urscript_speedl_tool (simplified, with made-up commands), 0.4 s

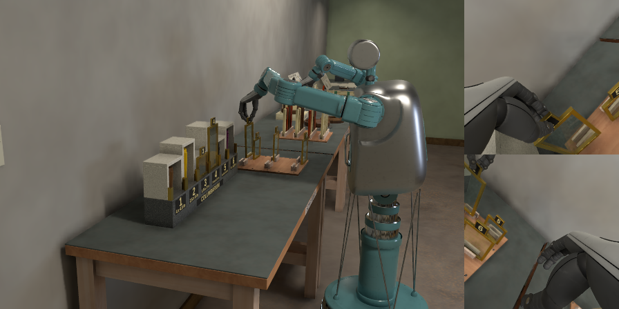R 344 348 2427, 0 100 0, -94 0 34, 56, tips 14 11 124, 21 82 126, 4 82 126. L 82 390 2206, 1 100 0, 90 0 -45, 2, tips 15 -39 124, 21 -56 125, 4 -56 125. Base. Camera 612, 0 25 97, 100 -1 0

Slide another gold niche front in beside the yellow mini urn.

right: speedl(in_tool([0.000, 0.000, 0.000, 0.00, 0.00, 0.00]), a=5)
right: rq_move(106)
right: set_thumb([0.000, 0.000, 0.000])
right: set_index([0.000, 0.000, 0.000])
right: set_middle([0.000, 0.000, 0.000])
left: speedl(in_tool([-0.014, 0.042, -0.025, 0.00, 0.00, 0.07]), a=5)
left: rq_move(253)
left: set_thumb([0.000, 0.000, 0.000])
left: set_index([0.000, 0.000, 0.000])
left: set_middle([0.000, 0.000, 0.000])
set_base([0.000, 0.000, 0.000])
